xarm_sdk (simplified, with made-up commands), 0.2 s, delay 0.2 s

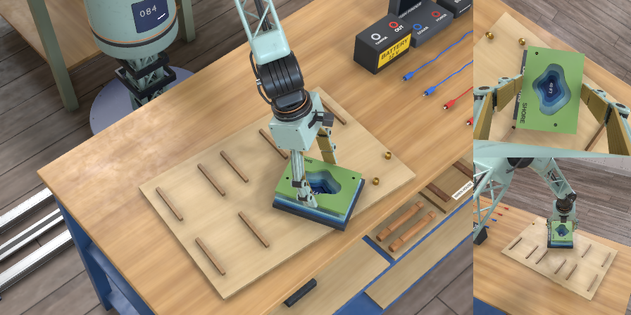R 981 -69 91, 28 14 -95, 45 -89 0, 129. Camera 1712 -822 1500, -51 36 -78, 62 78 -5
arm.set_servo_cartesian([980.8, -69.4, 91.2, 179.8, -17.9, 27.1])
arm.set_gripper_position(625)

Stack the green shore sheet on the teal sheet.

arm.set_servo_cartesian([980.7, -69.2, 75.0, 179.7, -17.9, 27.1])
arm.set_gripper_position(583)
